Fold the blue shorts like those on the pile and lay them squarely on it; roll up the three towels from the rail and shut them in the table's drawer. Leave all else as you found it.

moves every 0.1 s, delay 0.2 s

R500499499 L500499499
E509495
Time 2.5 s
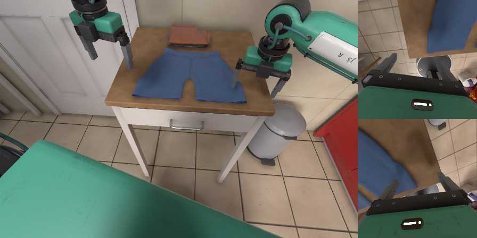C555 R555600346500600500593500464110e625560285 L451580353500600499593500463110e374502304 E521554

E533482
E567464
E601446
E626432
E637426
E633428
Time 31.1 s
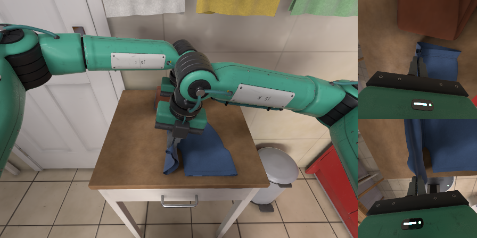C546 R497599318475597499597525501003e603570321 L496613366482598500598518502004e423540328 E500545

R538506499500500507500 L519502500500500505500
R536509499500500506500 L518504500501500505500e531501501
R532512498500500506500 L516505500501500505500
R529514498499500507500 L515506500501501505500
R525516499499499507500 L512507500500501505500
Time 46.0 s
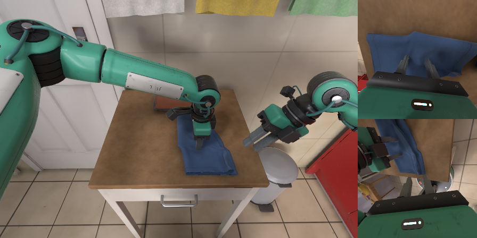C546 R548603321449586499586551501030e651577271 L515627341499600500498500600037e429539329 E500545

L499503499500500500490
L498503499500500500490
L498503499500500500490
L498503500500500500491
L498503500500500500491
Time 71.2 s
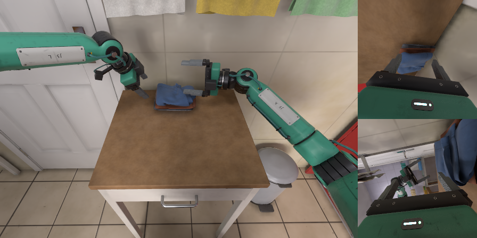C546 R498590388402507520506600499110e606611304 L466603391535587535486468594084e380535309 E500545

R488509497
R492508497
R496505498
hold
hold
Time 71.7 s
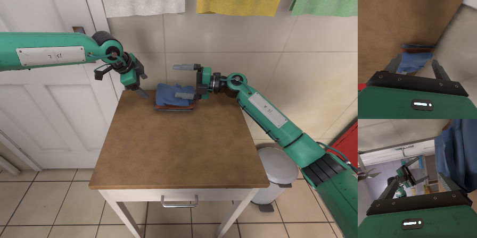C546 R493593387402505519505600499110e602614305 L466603391535587535486468594084e380534309 E500545

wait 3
R500501499
R500504498
R500505498
R501505499
R501505499
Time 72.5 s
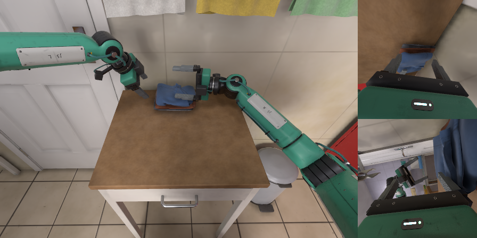C546 R493595387402505519505600499110e601615304 L466603391535587535486468594084e380535309 E500545

R500505498
R500505498
R500505499
R500505499
R500505499
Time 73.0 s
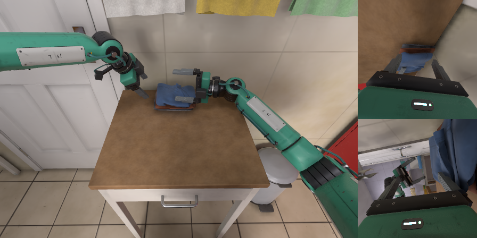C546 R493598387402505519505600499110e601616303 L466603391535587535486468594084e380535309 E500545

R500505498
R500506498
R500506499
R500499499
R500498499500500500500
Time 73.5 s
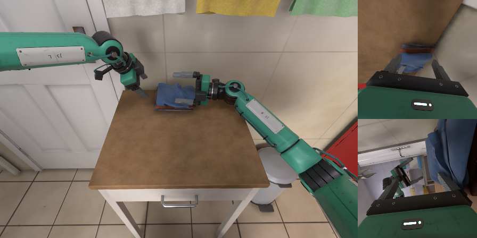C546 R493600387402505519505600499109e600618302 L466603391535587535486468594084e380535310 E500545

hold
hold
hold
hold
hold
hold
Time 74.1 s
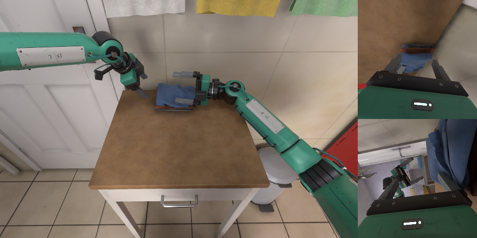C546 R493600387402505519505600500110e601618302 L466603391535587535486468594084e380535309 E500545

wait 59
R500500499
R500498499 L501499500499500500500
R500494499 L502499500498501500500
R500488500 L504499502497502500500
R500483502 L505500503495502500500
R500481504 L506500504494502500500
R500482507499500500500 L507500505493503500500
R500487511499501500500 L508500505492503500500
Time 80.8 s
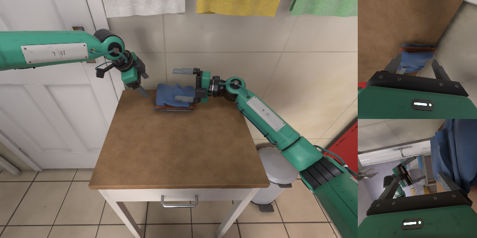C546 R493595388402505519505600499110e601614305 L468604392535589529488474596084e383536312 E500545

R500492516500502500500 L508501504491503500500
R500496522501503500500 L508502504492504500500
R501497528500503500500 L508503503492504500500
R501498530500503500500 L508503502492503500500
R502498529500503500500 L507503502492503500500
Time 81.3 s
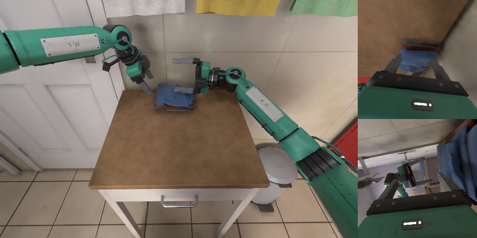C546 R493590395402505521505600499110e597611308 L471605395537592515494487599084e390539317 E500545

R501499522 L507504502493503500500
R502500515500502500500 L507506501495502500500
R502503509 L505507500496502500500
R502506505 L505507500496501500500
R501505502 L503505500498501500500
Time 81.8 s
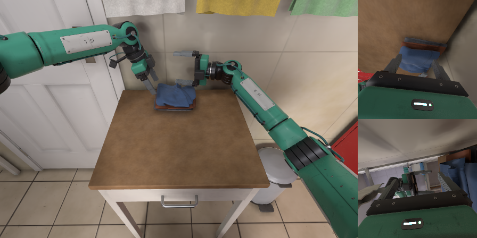C546 R493590408403505525505600498110e590607314 L475607396537593500499500600084e398543321 E500545

R500504500 L502503499499501500500
hold
hold
hold
R501500499 L500500499
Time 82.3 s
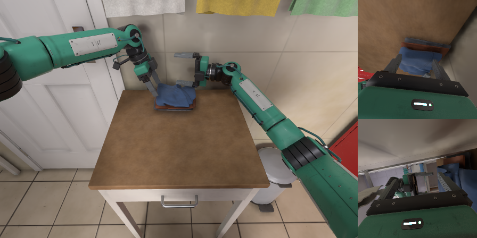C546 R493593410403505526505600498110e588608314 L476610396537593496501504600084e401546323 E500545

R502502499 L500503499
R502504499 L500505499
R502505499 L500505499
R502505498 L500504500
R502504498 L500504499
R502504499 L500504499
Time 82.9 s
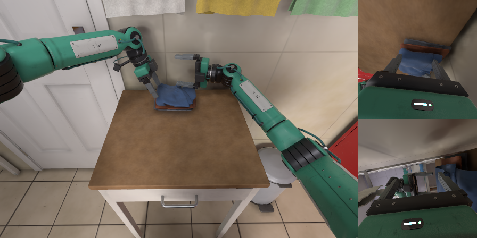C546 R494595410403505526505600498110e588609313 L476612397537593496501504600084e402547323 E500545

R502504499 L500505499
R502505499 L500505499
R502505499 L500505499
R502505499 L500504499
R502504499 L500505499
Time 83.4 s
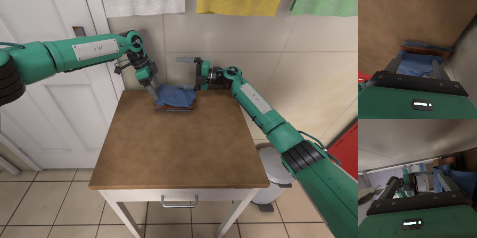C546 R495598410403505526505600498110e588610312 L476615397537593496501504600084e402548324 E500545

R502504499 L500505499
R501503499
hold
hold
R501500499 L500500499
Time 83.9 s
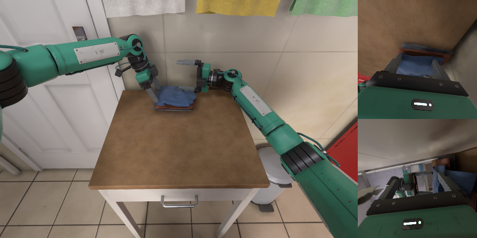C546 R496600410403505526505600498110e588611312 L476618397537593496501504600084e402550324 E500545

R501501499 L500501499
R501502499 L500502499
R501503499 L500502499
R502502499 L500501499500499499500
R502501499
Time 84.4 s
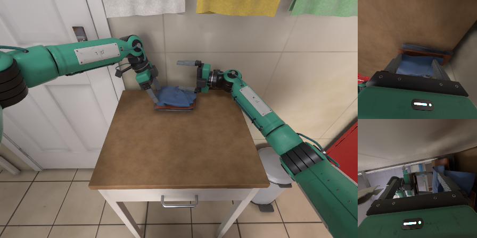C546 R496601410403505526504600498109e588612312 L476618397537593496501504600084e402550324 E500545

R503495498498500500500 L498496497501497497500e494499498
R503488497497500500500 L496491496501495495500e487496494
R503481495497501500500 L493486494501495494500
R501476494496501501500 L492483493501495494500
R502477493494501502500 L491482492501495494500
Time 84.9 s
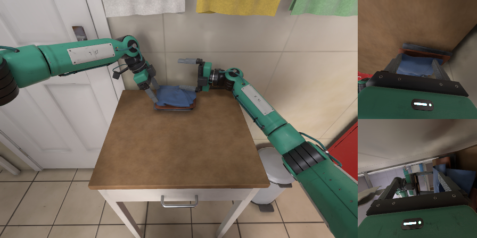C546 R497598410403505526504600495110e589611312 L475616396542591499496503600084e398549322 E500545

R503481492492501502500 L490484492501494493500
R504484490489502503500 L489486491498492492500
R505485488487502504500 L489487489496491490500
R505486484486503505500e518493495 L489488487495491489500
R506487481485503505500 L487489485494490489500
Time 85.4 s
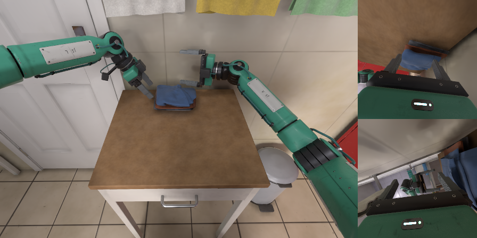C546 R498588406404505528500598480110e596607312 L470608392553585504484505599084e386548316 E500545

R507488479486503505500 L486489483494490490500
R508490478486502505500 L486491483494491490500
R507492480488502504500 L488493485495492491500
R506493483490502503500 L490494487496493493500
R504495488494501502500 L493495490498496495500
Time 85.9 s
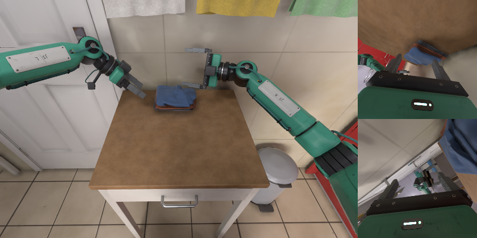C546 R502583396405505532489588454110e610604306 L462604384568573507468520593084e370551305 E500545

R503497492496500501500 L496496494499498497500
R502499496498500501500 L498499497499499499500
hold
hold
hold
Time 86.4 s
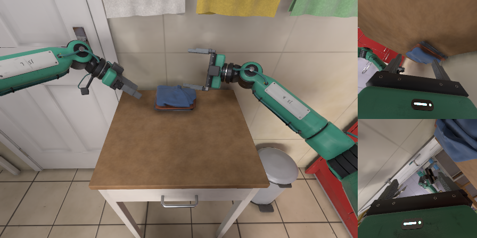C546 R504582392406505533487584448110e614602305 L460603382571570509465524591084e366552301 E500545

R501498499
R503498499 B500502500
R506499500 B499505500
R507499500 B499507501
R508499500 B498509501
R511499500 B498511501
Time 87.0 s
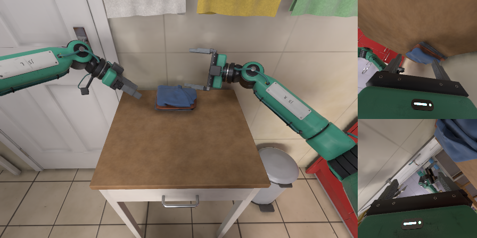C546 R506581393406505532487584448110e614603304 L460603382571570509465524591084e366552301 E500545

R514500501 B498512501
R515498501 B498513501
R517499502500501500500 B498515501
R517499501 B497516501
R516498501 B497516501
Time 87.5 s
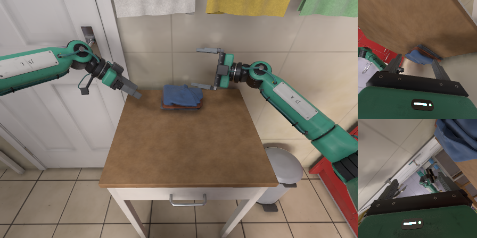C546 R513582394406505533486584448110e617603302 L460603382571570509465524591084e366552301 E500545

R517498501 B497516501
R518499501 B498516501
R516500502 B498515501
R515499501 B498513501
R513499500 B497512501
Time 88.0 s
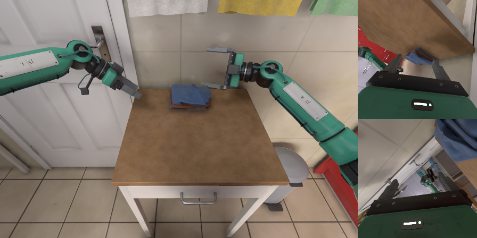C546 R521581395406505533486584448110e621603300 L460602382571570509465524591084e367552302 E500545

R512498500 B498510501
R510499500 B499509501
R507499501 B499507501
R504500501 B499504500
R502498499
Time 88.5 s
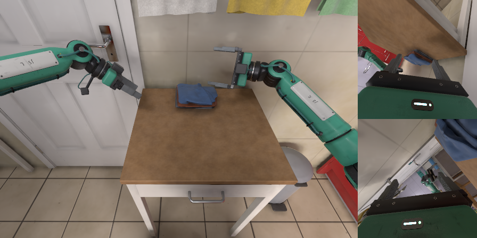C546 R527582396406505533486584448110e622603298 L460603382571570509465524591084e366552301 E500545

R502499498
hold
hold
hold
R501498494493501502492 L500495497496497498460
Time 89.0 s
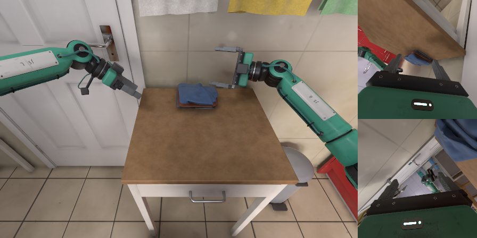C546 R528581396406505533486584448110e622603297 L460603382571570509465524591084e366552302 E500545

R502496490486502505500 L500492496492493496500
R502495488483502507500 L500490496491491495500
R501495488483501507492 L500490496491491494500
R501496489482501507500 L500491497491490494500
R502495489482501506492 L500491497491490495500
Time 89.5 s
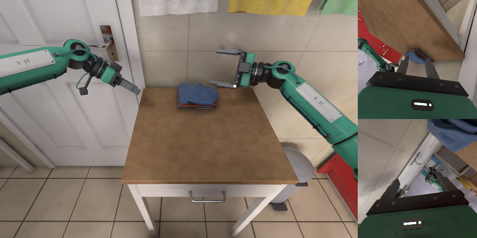C546 R528580392406505534479572433094e625601295 L460600381574567509458535584044e365552301 E500545

R501495489483501506500 L501490496490491495500
R501495489483501507492 L500490496490492495500
R501495490482501507500 L500490497490492495500
R502494490482501507492 L500490498490491495500
R501494490483501507500 L500490498490491495500
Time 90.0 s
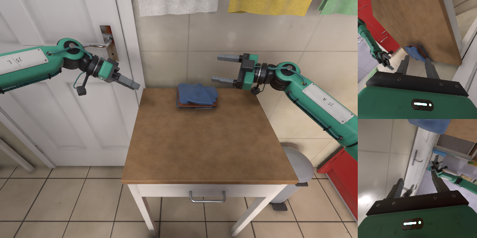C546 R529578387406505535471543415078e630598292 L460595379579561510450553568044e363551298 E500545

R501494491483501507492 L500490497490492495500
R500494491482501507500 L500489497490492494500
R501494492483501507492 L500489498490492494500
R501494492483501507500 L500489498490492495500
R501493492482501507492 L500489498490493495500
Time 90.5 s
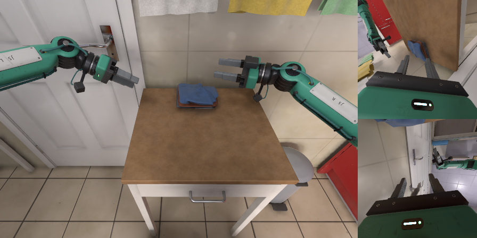C546 R529576383406505535466510407054e635593290 L460590379583555512447570548044e361551296 E500545

R500493493482502507500e507487498 L500489498490493494500
R500494493483502507500e506487498 L500489498489493494500e500496498
R500494494483501507500 L500489498489493494500
R501494494483501507500 L501488498489493495500
R500493495483501507500 L500489498489493495500
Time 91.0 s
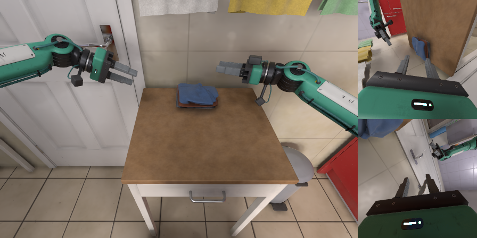C546 R530573380407504536465472411046e639586288 L460584378587548514450583524044e359549294 E500545

R500493495482501507497 L500488498489493494500
R501492495482501507500 L500489499489493494500
R501493496483501507500 L500488499489494494500
R500493497483501507500 L500488499489494494500
R500493498483502508500 L500488499489494494500
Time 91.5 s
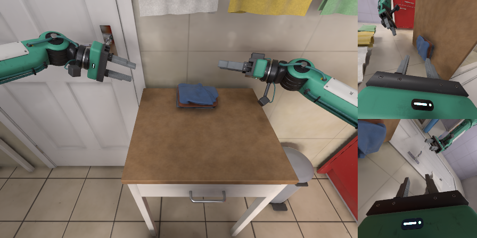C546 R530570378407504536469441426043e642581287 L460579378589542515457590500044e358548293 E500545

R500492498483502508500 L500488498489494494500
R500493498483501507500 L500488499489495494500
R500492499483501507500 L500488499489495494500
R500492499483501508500 L500488500488495494500
R499491499483501508500 L500487499488495494500
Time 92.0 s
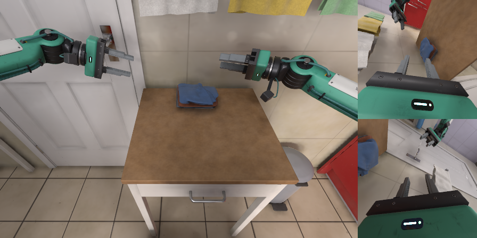C546 R530567377407503537476419447043e643577287 L460573378592536517467592480044e358547291 E500545

R499491499483501508500 L500486500488495493500
R499491500483501507500 L500485500488495493500
R499490500483501508500 L500485500487495493500
R499490500483502508500 L500485500487495494500
R499491499483502508500 L500486501487496494500e502494501
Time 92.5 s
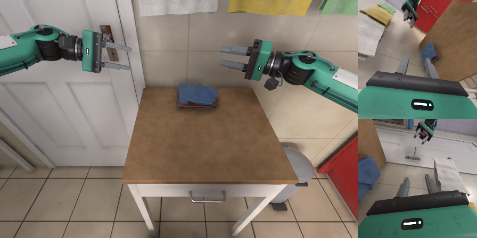C546 R530562378408502538489403479043e643571287 L460566379594528518483587454044e357545290 E500545

R499489499483501508500 L500485501488496493500e502494501
R499490500483501508500 L500485501488496493500
R499489500483501508500 L500485501487497493500
R499489500483501508500 L500486502487497493500
R499490500483501508500 L501486502488497493500
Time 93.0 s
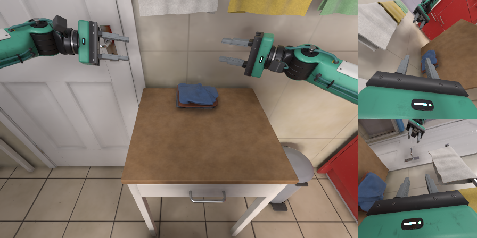C546 R529557378408501540503401510043e644565288 L460559380596521519497575434044e357543290 E500545

R499490501483502509500 L500486502488497494500
R498489500483501509500 L500486501488498494500
R498489500484501508500 L500487501488498494500
R499489501484501508500 L500488502489498494500
R499490501483501508500 L500488502489498494500
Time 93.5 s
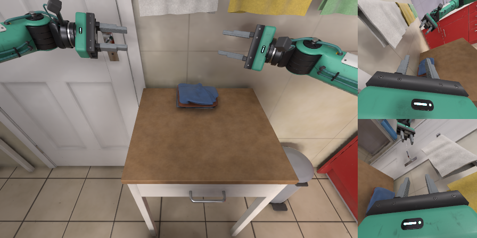C546 R528552379409500542517409538043e643560288 L460553381597515520507560421044e358541290 E500545

R498490500483501508500 L501489502489498495500
R498490500484501508500 L501489502489499495500
R498490501484501509500 L500490503489499495500
R499491502483501509500 L500490503490499495500
R498490501484501508500 L500491503490499495500
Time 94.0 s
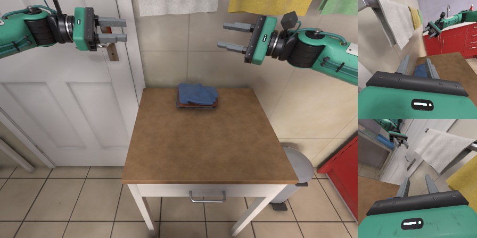C546 R527547380410500544532430565043e643553289 L460547384597509521516540410044e359540291 E500545

R498490502484501508500 L501490503490499495500
R498490503484500508500 L501491504491500496500
R499491504483500508500 L502492505491500496500
R499491504484501508500 L502493505491500496500
R498491504484501509500 L502492505491499496500
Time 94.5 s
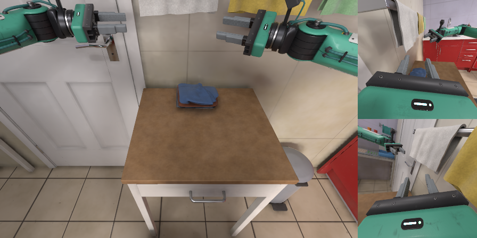C546 R527543382410500544540455580043e642548290 L460543386598505521519524405044e360539292 E500545

R498491504484501509500 L501492506491499496500
R498491505484501508500 L502492506491500496500
R498490505484501508500 L502493506492500497500
R498491505485501508500 L502494506493500497500
R499494502491500505500 L501496503495500498500
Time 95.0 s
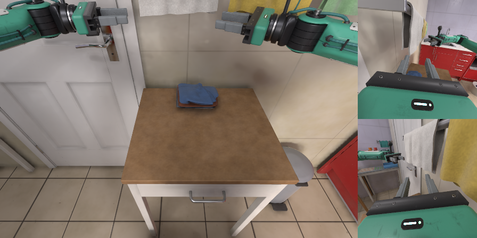C546 R525538385411500546546491588043e639540291 L461539390598501521521504402044e363537295 E500545

R500498500497500502500
hold
hold
E500493
E500473
E500453
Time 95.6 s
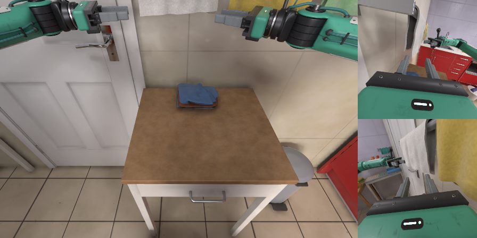C546 R525537386412500547547500588043e638539291 L462538391598500521521500402044e364537296 E500545

E500445
E500459
hold
hold
hold
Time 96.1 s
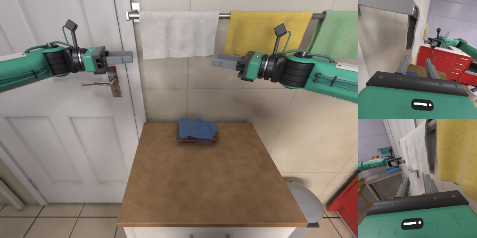C535 R525542384412500547547500588043e638543290 L462543389598500521521500402044e364541295 E500534

hold
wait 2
R500500499
R500501500 L501499499
R499503502 L502500499500501499500e504499504
R499505503 L503500500501502499500
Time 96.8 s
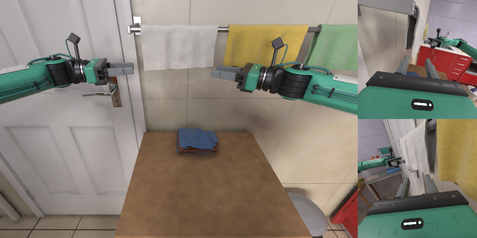C533 R525543384412500547547500588043e638545290 L462544389598500521521500402044e364542295 E500532

R498507505 L504501500501502498500
R498507506 L505501500500502498500
R497505505 L505501500500502498500
R496501505 L505499500
R494500505 L505499500501501499500
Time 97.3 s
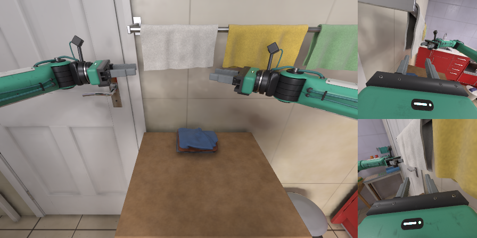C533 R524547387412500547547500588043e637547292 L464545390598497517517500402044e366543297 E500532

R492499506 L506499500501501499500
R491499506500500499500 L506500501500501499500
R490499506499500499500 L506500500
R491499506 L507499500500500499500
R491499506500500499500 L508499500
